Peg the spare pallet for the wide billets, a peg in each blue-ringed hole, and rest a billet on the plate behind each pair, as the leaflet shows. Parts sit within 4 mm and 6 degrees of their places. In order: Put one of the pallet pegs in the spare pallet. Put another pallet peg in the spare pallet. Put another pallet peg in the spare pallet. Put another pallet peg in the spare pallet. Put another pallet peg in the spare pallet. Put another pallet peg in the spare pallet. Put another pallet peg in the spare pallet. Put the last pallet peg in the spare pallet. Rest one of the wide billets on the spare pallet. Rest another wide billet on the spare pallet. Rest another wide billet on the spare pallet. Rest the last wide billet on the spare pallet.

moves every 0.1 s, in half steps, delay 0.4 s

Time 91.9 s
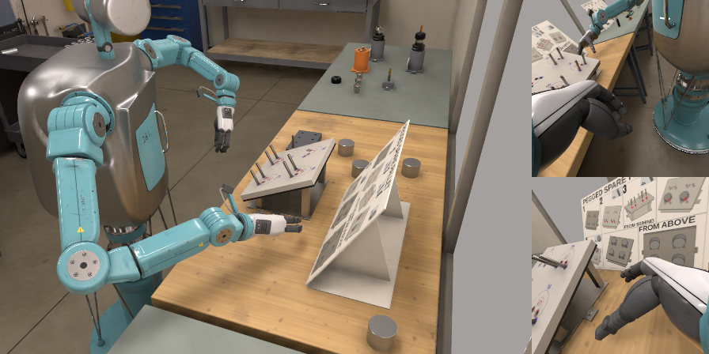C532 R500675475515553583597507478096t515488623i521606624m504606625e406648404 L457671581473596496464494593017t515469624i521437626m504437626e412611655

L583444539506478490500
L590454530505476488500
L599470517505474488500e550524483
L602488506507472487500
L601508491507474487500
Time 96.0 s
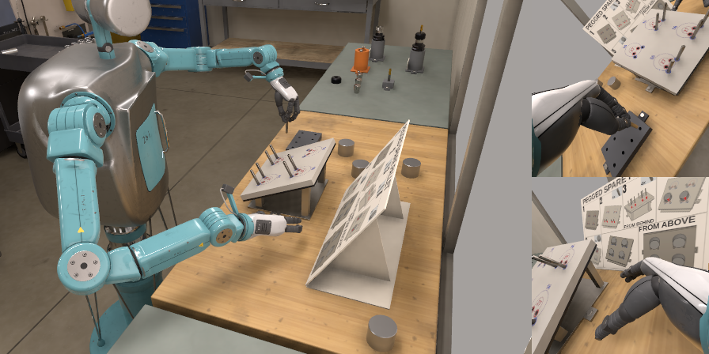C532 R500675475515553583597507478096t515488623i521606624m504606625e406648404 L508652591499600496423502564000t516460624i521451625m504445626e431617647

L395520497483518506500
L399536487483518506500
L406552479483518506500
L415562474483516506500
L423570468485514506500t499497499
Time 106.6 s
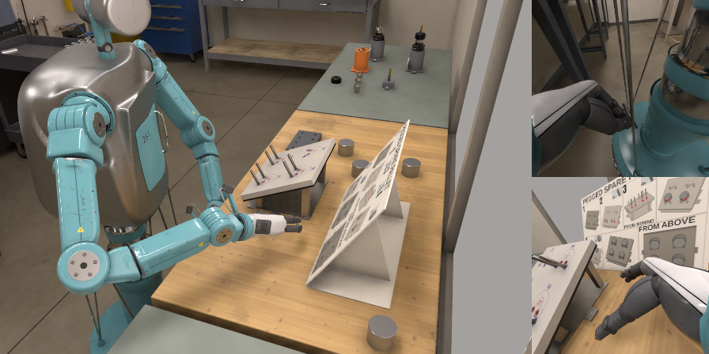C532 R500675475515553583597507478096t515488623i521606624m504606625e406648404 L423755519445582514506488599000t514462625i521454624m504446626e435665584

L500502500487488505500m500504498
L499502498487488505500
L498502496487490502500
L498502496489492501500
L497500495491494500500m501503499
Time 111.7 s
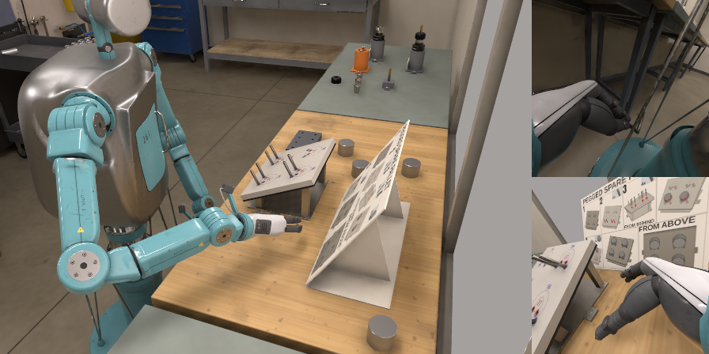C532 R500675475515553583597507478096t515488623i521606624m504606625e406648404 L425758522442562447431497572000t512461624i521455624m504445626e410672597

L496500493
L497500490
L498500487
L497500486
L497500486
L498500487
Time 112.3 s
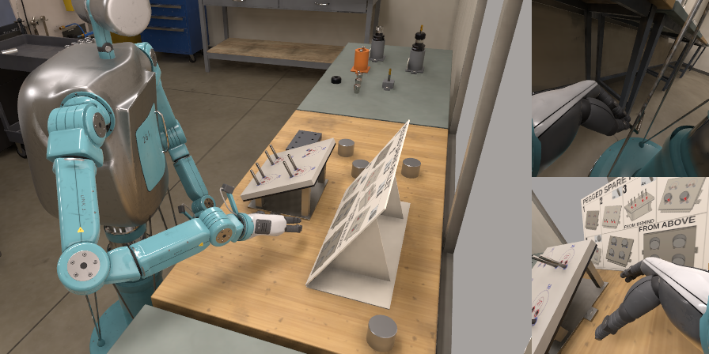C532 R500675475515553583597507478096t515488623i521606624m504606625e406648404 L425758521442562447431497572000t512461624i521455624m504445626e410672596

L499500489
L499500489
L500500487
L499500485
L496500484
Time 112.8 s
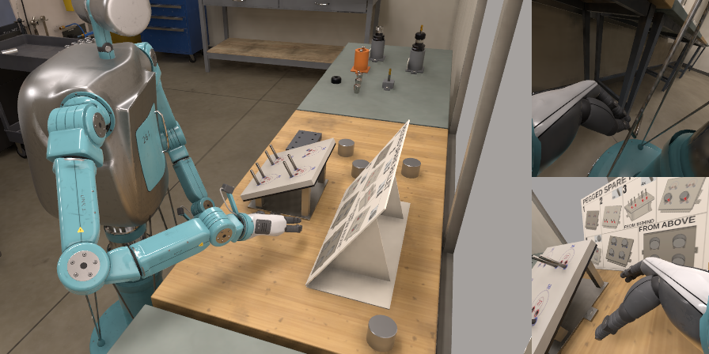C532 R500675475515553583597507478096t515488623i521606624m504606625e406648404 L424758518442562447431497572000t512461624i521455624m504445626e410673594

L498500487499500498500
L500500491
L499500494
hold
hold
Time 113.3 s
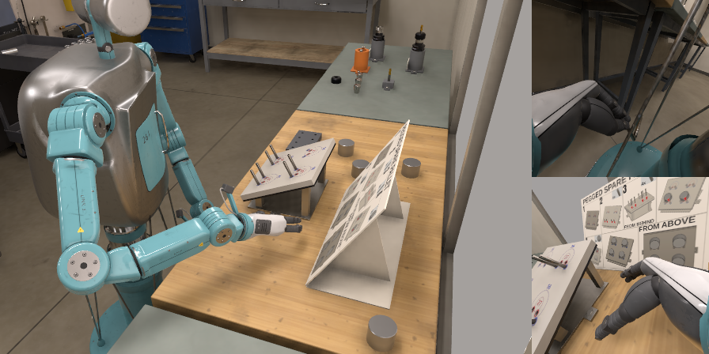C532 R500675475515553583597507478096t515488623i521606624m504606625e406648404 L424758514442562447431497572000t512461624i521455624m504445626e410673592

hold
L504502503502494508500
L505502504503488514500e508498503
L505504506504486516500
L504504507504486516500
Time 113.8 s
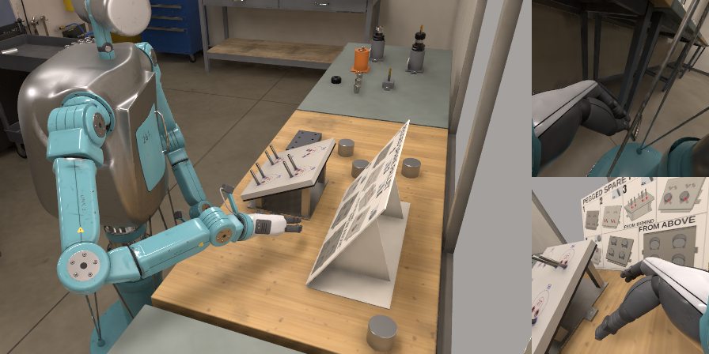C532 R500675475515553583597507478096t515488623i521606624m504606625e406648404 L424758513442562447431498572000t512461624i521455624m504445626e410673591

L502504504501488515500
L502504499498488510500
L501502493498490505500
L498500492498494501500
L497500490497494499500
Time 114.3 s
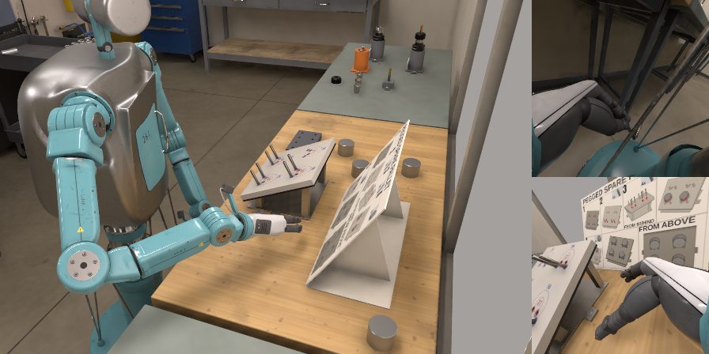C532 R500675475515553583597507478096t515488623i521606624m504606625e406648404 L425758514441556442425487564000t512461624i521455624m504445626e410673592

L498500492498494501500
L500500491496494502500
L500500491496494500500
L499500489
L499500489
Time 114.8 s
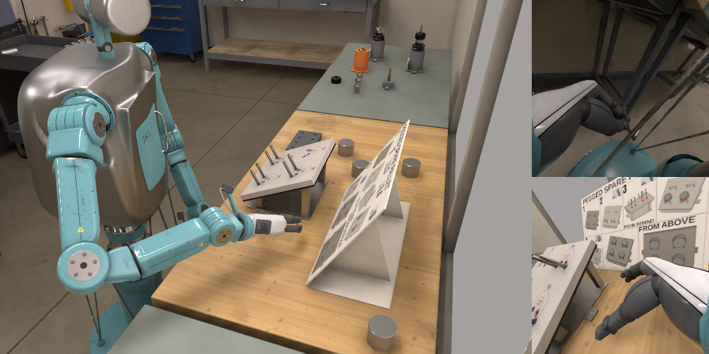C532 R500675475515553583597507478096t515488623i521606624m504606625e406648404 L424759512443553437421485559000t512461624i521455624m504445626e408673590

L499502489500498500500
L499502489
L499500494498498501500
hold
hold
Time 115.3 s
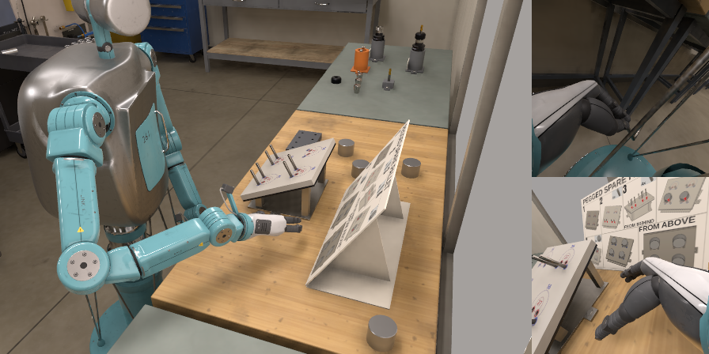C532 R500675475515553583597507478096t515488623i521606624m504606625e406648404 L424759510445551434419486557000t512461624i521455624m504445626e407674587

hold
L499500503
L501498506
L505492511
L512482514499500498500
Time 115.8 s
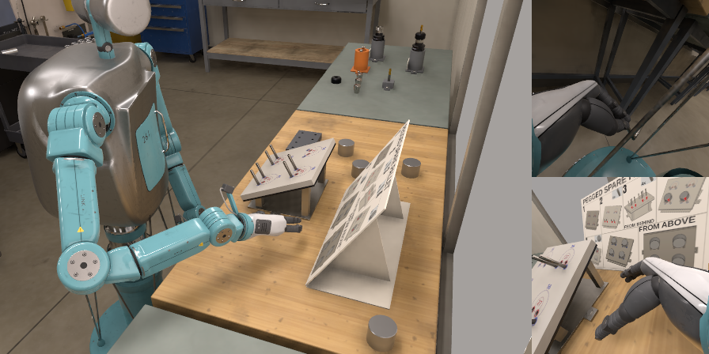C532 R500675475515553583597507478096t515488623i521606624m504606625e406648404 L424759509446551433418486556000t512461624i521455624m504445626e407674585

L523462518495500496500
L529440521492502493500
L529418526486502487500e500482583
L524402530481504480500
L522396534480506479500
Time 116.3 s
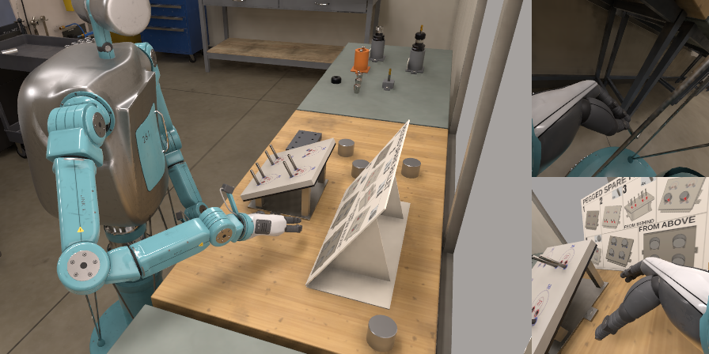C532 R500675475515553583597507478096t515488623i521606624m504606625e406648404 L427755512447551432418488556000t512461624i521455624m504445626e406673593

L520394535482506478500
L522394534483508475500
L520394535483508475500e499464564
L520392535486510473500
L522392534488510472500
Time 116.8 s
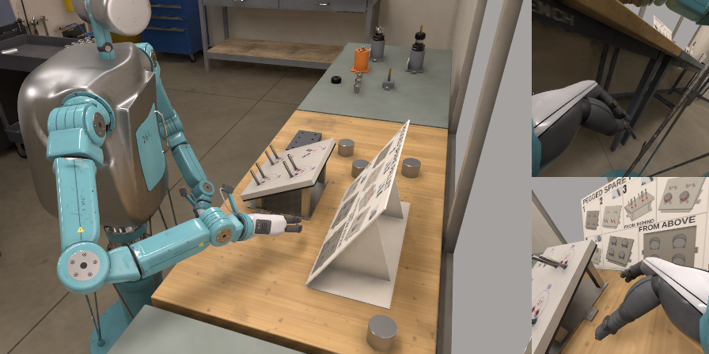C532 R500675475515553583597507478096t515488623i521606624m504606625e406648404 L434730519452550428420509559000t512461624i521455624m504445626e405667614

L524392530490510471500
L528394528493508472500
L534396527496506471500e519452546
L540398526496506471500e525452541
L550400524498504470500
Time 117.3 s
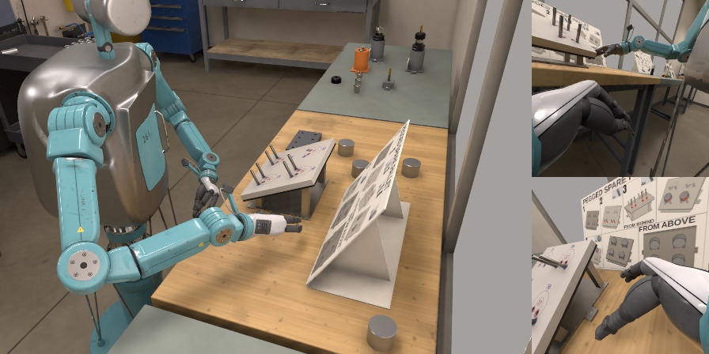C532 R500675475515553583597507478096t515488623i521606624m504606625e406648404 L440701528458553426431535563000t512461624i521455624m504445626e406656630

L557404520499500471500
L564410519499498471500
L568414519500498473500
L572418517501496475500
L575420515499494476500e535474507
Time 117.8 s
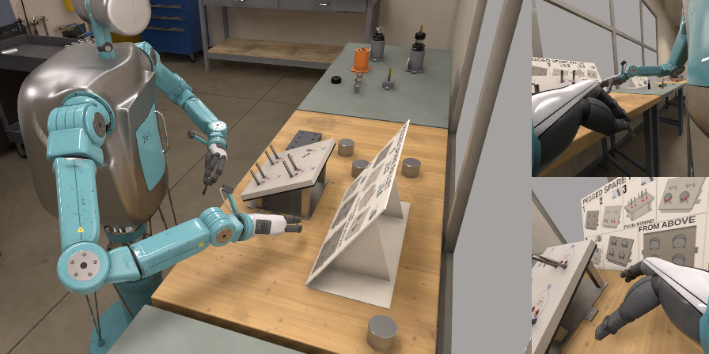C532 R500675475515553583597507478096t515488623i521606624m504606625e406648404 L452675534471561426445553565000t512461624i521455624m504445626e412644641

L577422514499492476500
L577424514499492476500
L580426511496490475500
L581428510496488475500
L589438506498486474500
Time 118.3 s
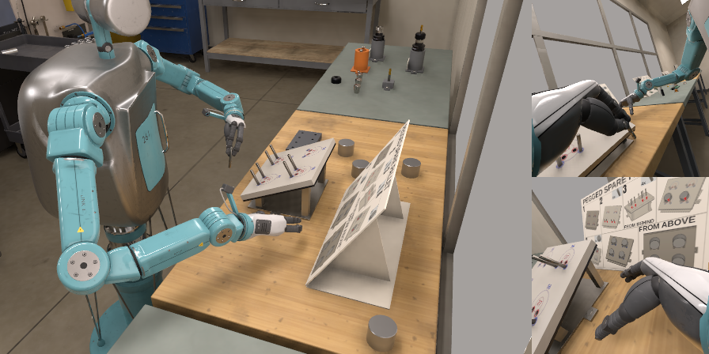C532 R500675475515553583597507478096t515488623i521606624m504606625e406648404 L472653539489566425456564563000t512461624i521455624m504445626e421636643

L594450499500486473500e549496477
L599474487502484474500
L597502479506484477500
L582532476507486483500
L564552476505490488500
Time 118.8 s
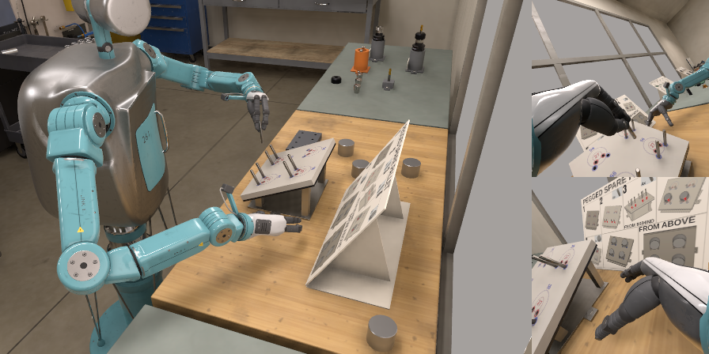C532 R500675475515553583597507478096t515488623i521606624m504606625e406648404 L496636540512564424467575558000t512461624i521455624m504445626e432635638

L541554484
L524544490
L509524495
L502508499
hold
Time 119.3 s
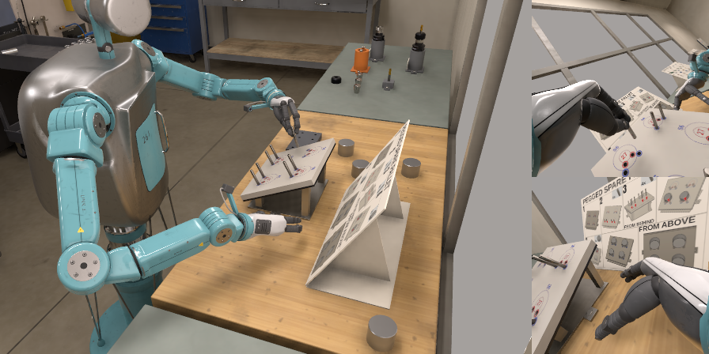C532 R500675475515553583597507478096t515488623i521606624m504606625e406648404 L516643535528564428472577558000t512461624i521455624m504445626e442641626

hold
hold
L499504503503498492500
L497506504505496484500
L495508503504496482500
L496510502504496487500
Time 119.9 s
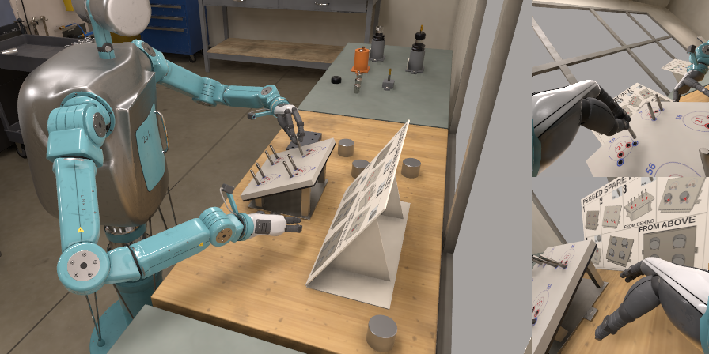C532 R500675475515553583597507478096t515488623i521606624m504606625e406648404 L517646534528564429471577558000t512461624i521455624m504445626e442643624

hold
L500502500501498497500
Le501496502
hold
hold
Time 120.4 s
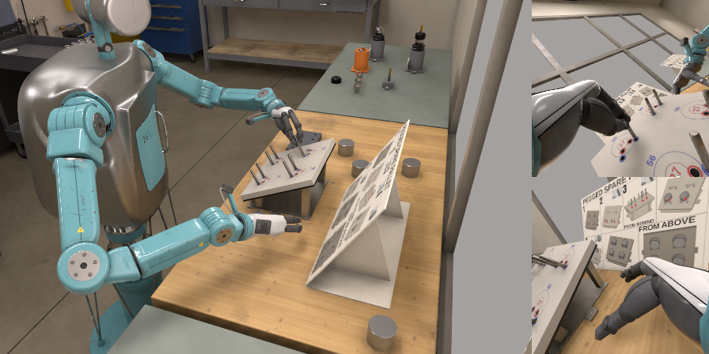C532 R500675475515553583597507478096t515488623i521606624m504606625e406648404 L517648535538563432479577559000t512461624i521455624m504445626e439646624

hold
hold
hold
L499500498
hold
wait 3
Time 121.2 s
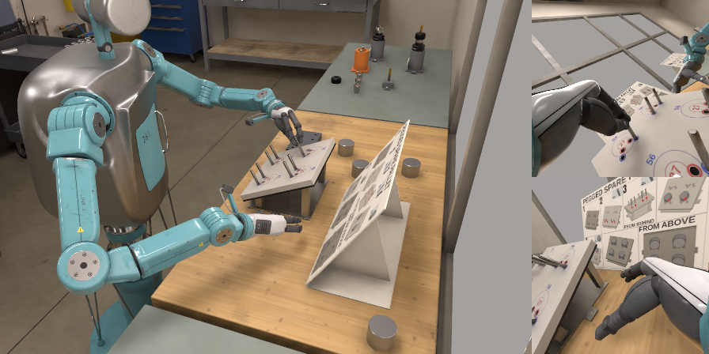C532 R500675475515553583597507478096t515488623i521606624m504606625e406648404 L517648535539562432479578559000t512461624i521455624m504445626e439645625

L499502498
L501504497
L502506499
L504506498
L504506498
L502504499
hold
